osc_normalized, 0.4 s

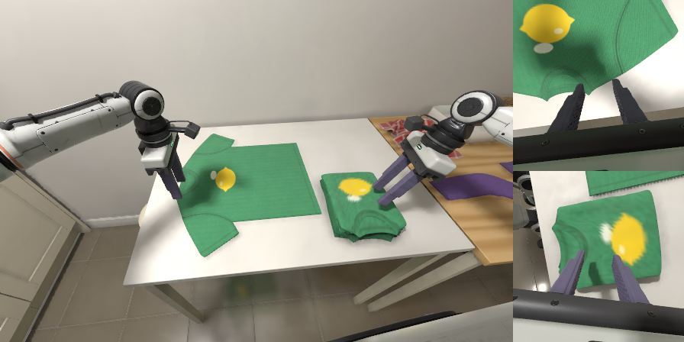R 410 -422 83, 0 32 -95, 90 -41 -14, 50. L 550 122 82, 0 1 -100, -99 12 0, 50. Base. Head -12 47. Camera 148 -17 536, 67 -14 -73, -21 -98 0

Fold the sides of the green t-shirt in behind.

[0.197, 0.440, -0.006, -0.003, -0.003, 0.165, 0.22, 0.000, 0.000, 0.000, 0.000, 0.000, 0.000, 0.21, 0.000, 0.000, 0.000, 0.000, 0.000]
